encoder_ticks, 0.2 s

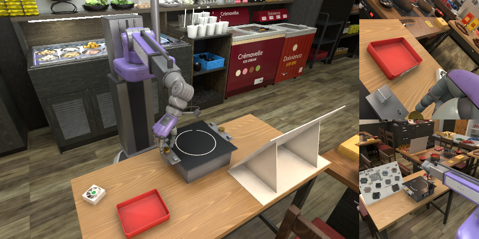R joints 10 84 142 -35 -72 76, 698 -212 116, 1 1 -100, 20 -98 -1, 18, tips 15 22 122, 15 73 123, 6 36 86, -8 31 78, -18 32 70. Torso joints 706. Base. Camera 1265 -534 668, -70 47 -54, 56 83 0
2164,3001,142,1648,1232,2913,18,15,22,122,15,73,123,6,36,86,-8,31,78,-18,32,70,706,0,0,2048

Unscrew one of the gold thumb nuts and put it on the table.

2148,3006,201,1635,1006,3207,18,15,22,121,15,72,123,6,36,86,-8,31,77,-18,32,71,706,0,0,2048
